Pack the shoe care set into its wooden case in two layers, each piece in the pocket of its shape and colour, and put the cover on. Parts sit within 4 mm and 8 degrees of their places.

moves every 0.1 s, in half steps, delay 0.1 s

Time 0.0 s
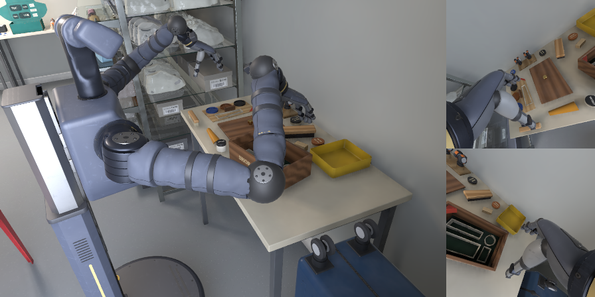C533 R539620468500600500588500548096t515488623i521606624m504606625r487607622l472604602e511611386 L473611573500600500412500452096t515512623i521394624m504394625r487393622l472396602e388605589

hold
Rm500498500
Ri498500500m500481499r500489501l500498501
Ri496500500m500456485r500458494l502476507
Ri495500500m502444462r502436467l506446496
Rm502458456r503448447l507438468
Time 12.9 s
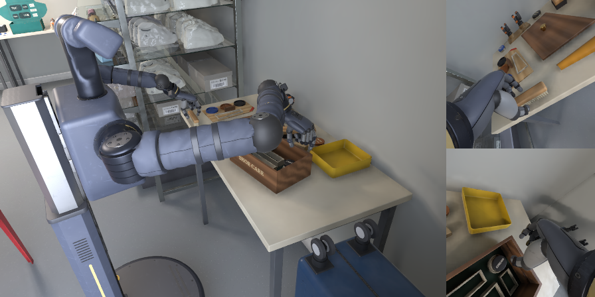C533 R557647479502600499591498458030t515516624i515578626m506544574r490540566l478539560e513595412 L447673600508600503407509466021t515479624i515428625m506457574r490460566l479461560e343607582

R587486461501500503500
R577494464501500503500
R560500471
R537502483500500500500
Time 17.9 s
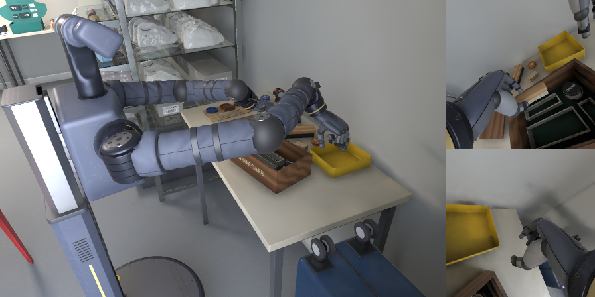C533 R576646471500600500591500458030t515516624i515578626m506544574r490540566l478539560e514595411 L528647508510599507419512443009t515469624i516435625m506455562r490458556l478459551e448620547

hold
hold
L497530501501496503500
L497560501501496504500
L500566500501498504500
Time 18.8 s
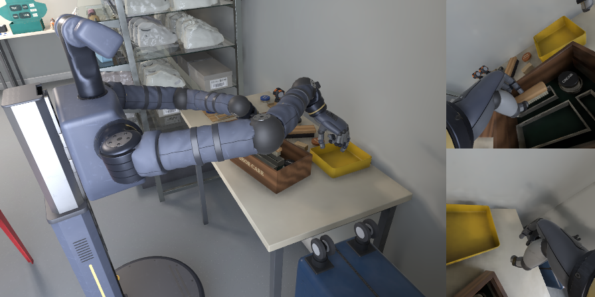C533 R576646471500600500591500458030t515516624i515578626m506544574r490540566l478539560e514595411 L528662508507599507420510441009t515469624i516435625m506455562r490458556l478459551e446629545

L499520502
L500520500
L500520500
L500520500e497506501
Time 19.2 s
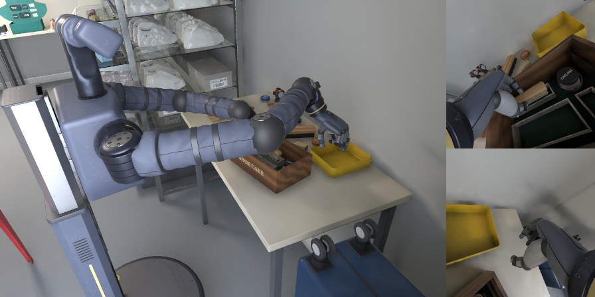C533 R576646471500600500591500458030t515516624i515578626m506544574r490540566l478539560e514595411 L528667508507599507420510441009t515469624i516435625m506455562r490458556l478459551e446631545

L500522500e497506501
L500516500e498506499
L500508500e500500500
Le500498500
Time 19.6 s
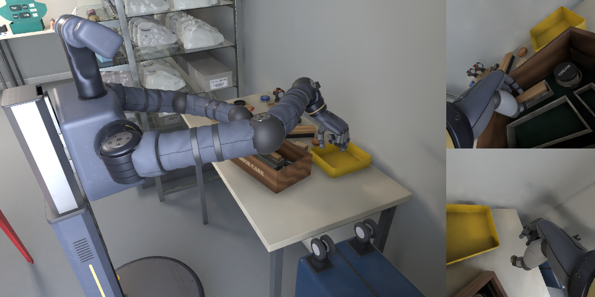C533 R576646471500600500591500458030t515516624i515578626m506544574r490540566l478539560e514596411 L528671508507599507420510441009t515469624i516435625m506455562r490458556l478459551e445632545

hold
hold
hold
Lt501494499i500506499
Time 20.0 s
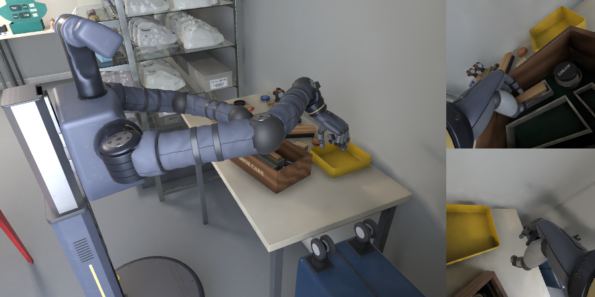C533 R576646471500600500591500458030t515516624i515578626m506544574r490540566l478539560e514595411 L528671508507599507420510441009t515469624i516435625m506455562r490458556l478459551e445632545

Lt501500500i500501500
Lt500502500i500499500
Lt500502500i501498500
hold
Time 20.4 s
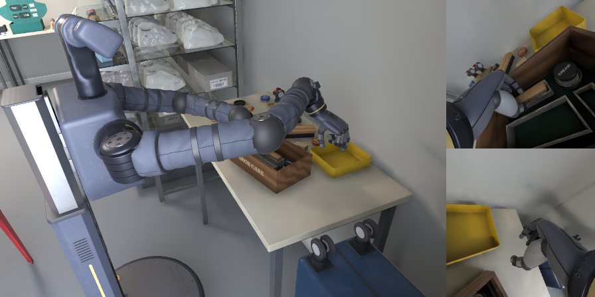C533 R576646471500600500591500458030t515516624i515578626m506544574r490540566l478539560e514595411 L528671508507599507420510441012t515472624i516433625m506455562r490458556l478459551e445632545

hold
hold
hold
L500482500
